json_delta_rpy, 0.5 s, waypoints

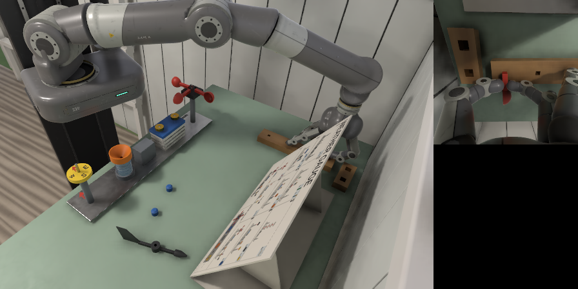R 572 558 25, -1 -1 -100, -96 -28 1, 4, tips 0 -16 157, 30 118 163, 0 12 159, -30 104 172. Base. Camera 872 -140 665, -57 47 -68, 61 79 4

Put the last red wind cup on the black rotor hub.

{"arm": {"position": {"x": 1.1, "y": 0.2, "z": 14.5}, "rotation": {"roll": 0.3, "pitch": -0.6, "yaw": 0.1}, "grip": 0.00, "thumb": {"thumb_x": 0.0, "thumb_y": 7.0, "thumb_z": -3.4}, "index": {"index_x": 0.0, "index_y": -10.2, "index_z": 7.2}, "middle": {"middle_x": 0.0, "middle_y": -9.6, "middle_z": -4.9}, "ring": {"ring_x": 0.0, "ring_y": -5.0, "ring_z": 3.0}}, "base": {"forward": 0.2, "left": 0.0, "turn_left": 0.0}}
